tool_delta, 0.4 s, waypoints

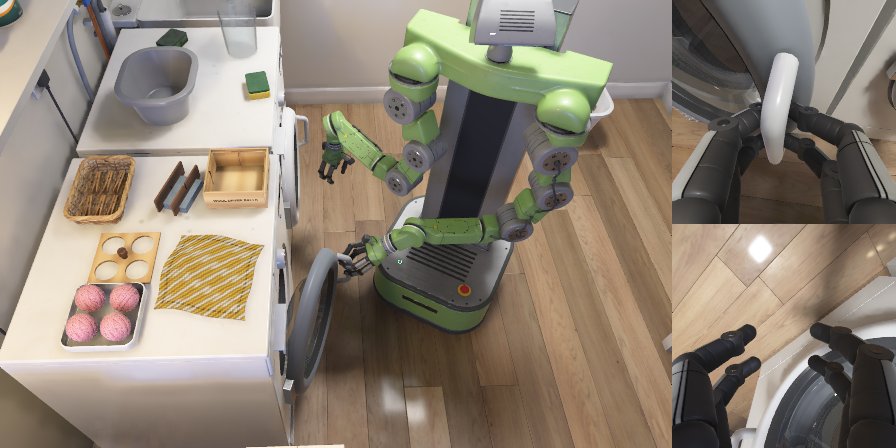R -6 1494 1386, -2 100 2, -62 0 -78, 50, tips 18 -33 146, 18 33 147, -18 33 147, -18 -33 146. L 32 1451 949, -84 53 -12, -14 0 99, 0, tips 17 7 145, 18 -3 143, -18 -19 151, -18 4 145. Base. Camera 1914, 0 79 61, 100 0 0

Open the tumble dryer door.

R500500500500500498501t500501500i500500500m500500500r500500500 L453432428513475490501t501475487i500528481m500544471r500474481 B500500500
